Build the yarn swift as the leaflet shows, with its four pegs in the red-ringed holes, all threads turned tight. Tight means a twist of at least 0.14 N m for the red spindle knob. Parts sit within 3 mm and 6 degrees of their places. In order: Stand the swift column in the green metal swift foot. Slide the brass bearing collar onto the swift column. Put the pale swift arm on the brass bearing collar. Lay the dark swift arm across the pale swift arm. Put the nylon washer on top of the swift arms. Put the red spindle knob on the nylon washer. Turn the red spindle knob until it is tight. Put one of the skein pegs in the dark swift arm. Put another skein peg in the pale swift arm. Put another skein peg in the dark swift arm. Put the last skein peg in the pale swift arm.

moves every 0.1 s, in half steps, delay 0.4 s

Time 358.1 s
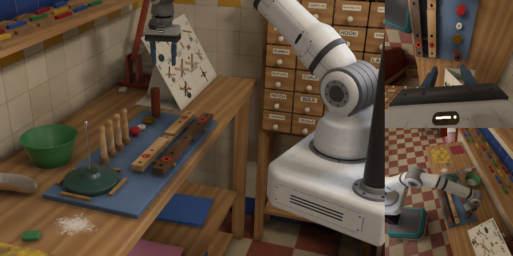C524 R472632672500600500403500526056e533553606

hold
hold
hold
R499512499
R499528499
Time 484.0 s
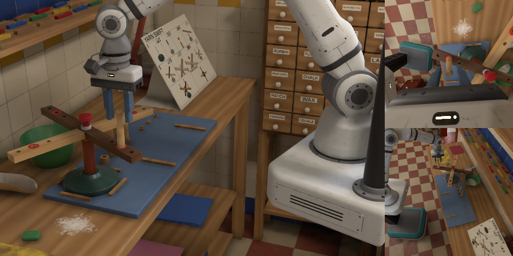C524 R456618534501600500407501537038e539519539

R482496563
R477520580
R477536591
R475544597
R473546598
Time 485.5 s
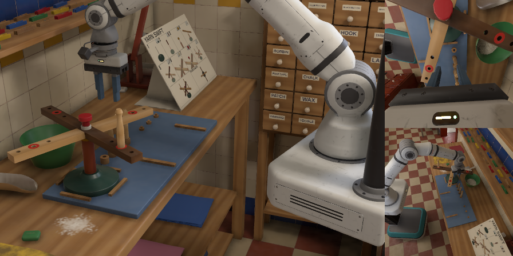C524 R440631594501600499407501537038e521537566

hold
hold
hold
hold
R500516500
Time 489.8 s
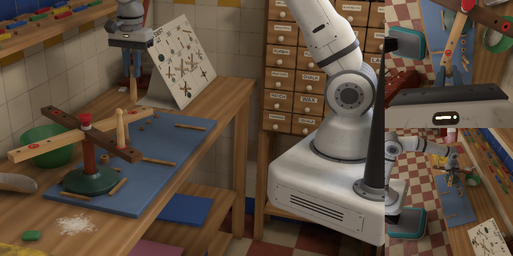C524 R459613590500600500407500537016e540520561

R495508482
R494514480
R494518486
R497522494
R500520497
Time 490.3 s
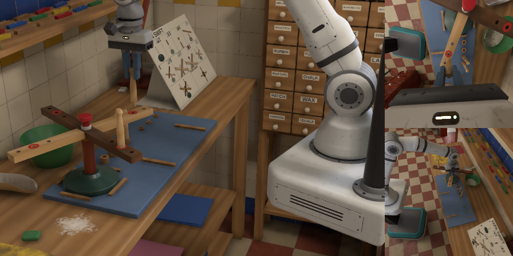C524 R458614588500600500407500537016e539521560

R501512499
hold
hold
hold
R500508500
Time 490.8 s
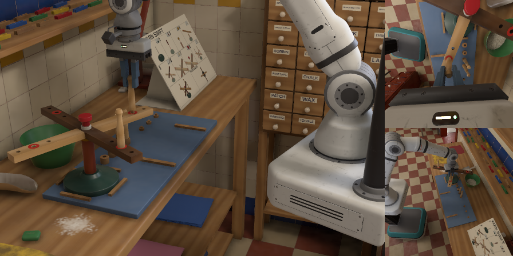C524 R457618586500600500407500537016e537522560

R500514500
R500512500
hold
hold
hold
R508500491
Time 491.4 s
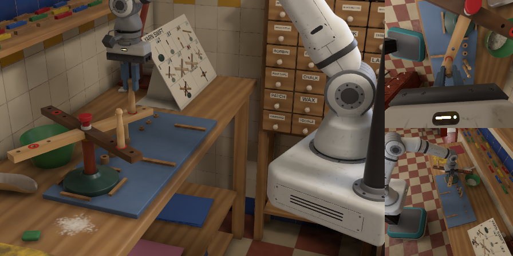C524 R457621586500600500407500537016e537522560

R518500478
R529498461
R534498444
R535500428
R530500416
R521498407
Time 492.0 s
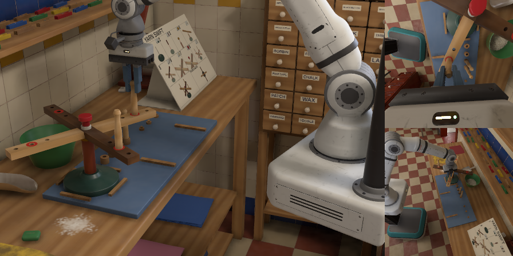C524 R461621582500600500407500537016e540520558

R510498405
R496500405
R483500407
R469500410
R458500414
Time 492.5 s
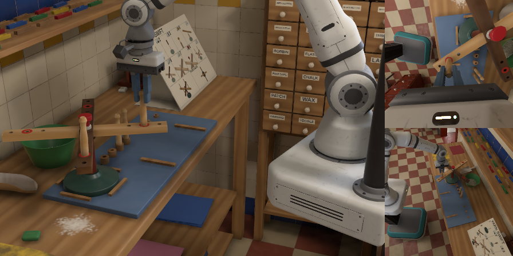C524 R467621560500600501407500537016e546515548

R447502422
R440500430
R437500444
R442500459
R455500474
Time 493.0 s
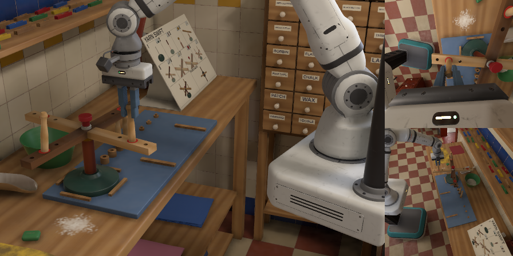C524 R458621537501600501407501537016e540519540

R468500484
R486500492
hold
R500500500
hold
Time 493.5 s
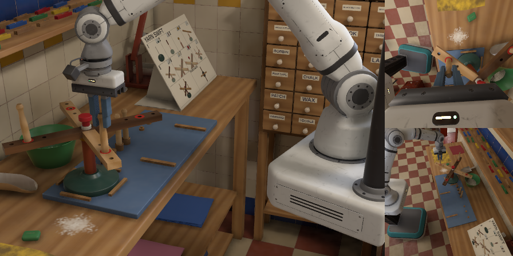C524 R445621527501600500407501537016e530526535

R500500500500500500522
hold
hold
hold
hold
hold
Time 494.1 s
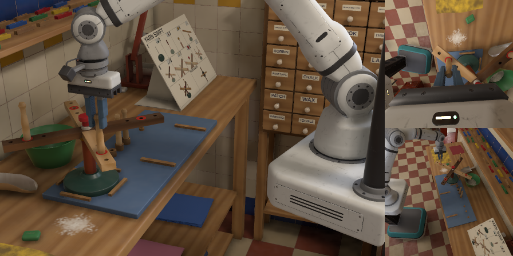C524 R444621526500600500407500537016e529526535

R500496500
R500482500
R500464503
R500446508
R501440520
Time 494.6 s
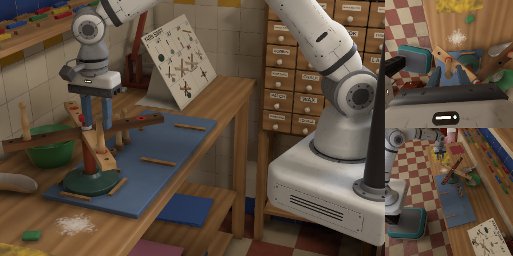C524 R444621527500600500407500537038e529526535

R500454538
R499480557
R497510577
R497530591
R497542596
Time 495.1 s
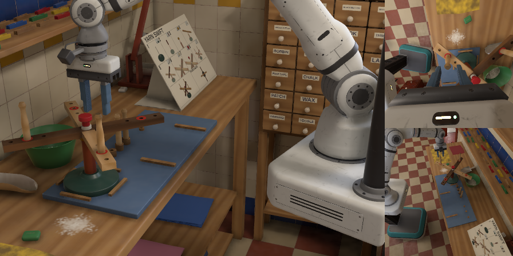C524 R445609529500600500407500537038e533523537

R499546598
R499546598
R497544599
R497546599
R497546599
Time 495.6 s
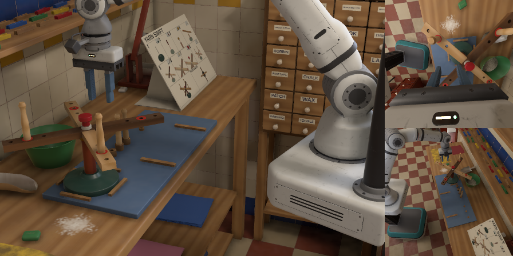C524 R444615551500600500407500537038e530525547

R499546598
R499544598
R497544599
R499546598
R499544595
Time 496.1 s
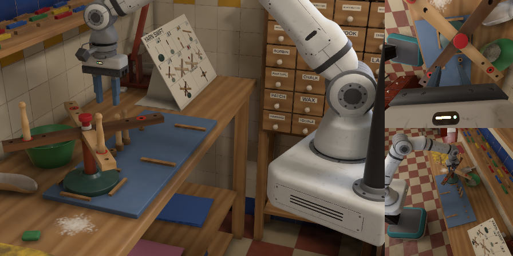C524 R443627577500600500407501537038e525531559

R498540586
R499530565
R498520542
R499508521
hold
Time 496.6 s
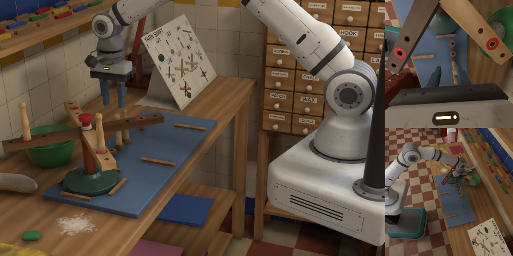C524 R443639603500600500407501537038e520541572

hold
hold
hold
R500516500
R500534500
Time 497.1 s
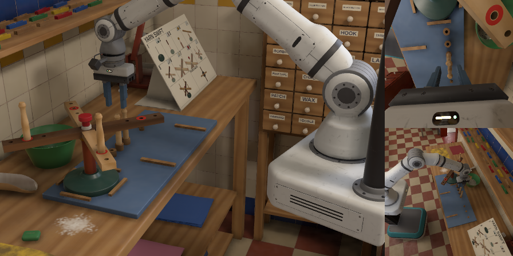C524 R443642611500600500407500537038e519544576

R500550500
R500554500
R501548499
R501534499
R501516499
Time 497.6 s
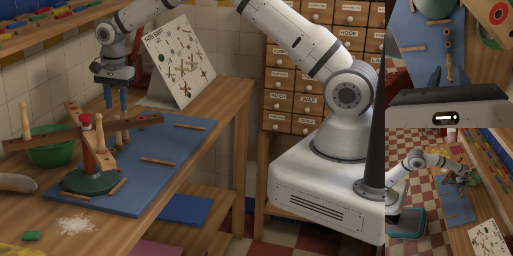C524 R442647611500600500407500537038e517547576

R500504500
hold
hold
R500498500500500500462
hold
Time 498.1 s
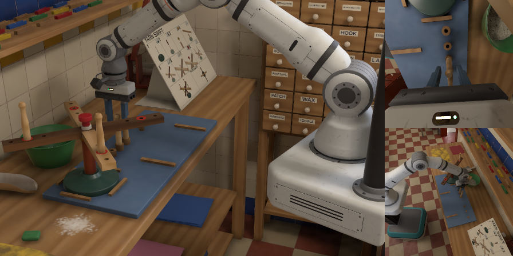C524 R443656611500600500407500537038e515550577

hold
R501500499
hold
hold
R500498500
R500484500
